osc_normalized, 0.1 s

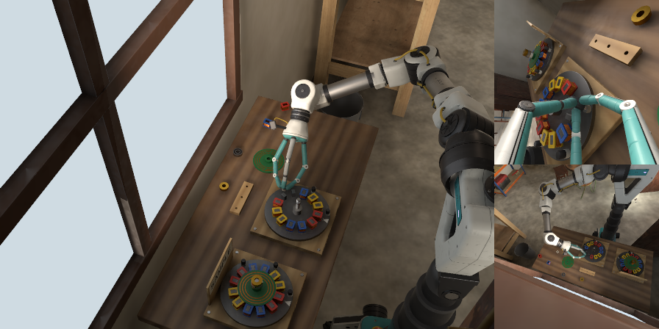R 466 -261 55, 9 81 -57, -6 -57 -82, 7, tips 0 -5 199, 11 6 199, -10 5 199. Base. Camera 386 757 1386, 12 -63 -77, -98 -18 0

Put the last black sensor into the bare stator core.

[-0.001, -0.008, 0.001, 0.000, 0.000, 0.000, 1.00, 0.000, 0.000, 0.000, 0.000, 0.000, 0.000, 0.000, 0.000, 0.000, 0.000, 0.000, 0.000]
